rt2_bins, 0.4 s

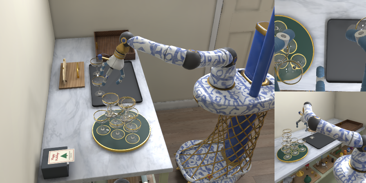R 714 -58 212, 41 -4 -91, -52 -83 -21, 97, tips 0 -57 146, 49 28 147, -48 28 146. Camera 924 1262 1135, -22 -77 -60, -96 26 1

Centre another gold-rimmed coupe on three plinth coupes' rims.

0 133 60 101 130 142 94 81 128 128 128 128 128 128 128 128 128
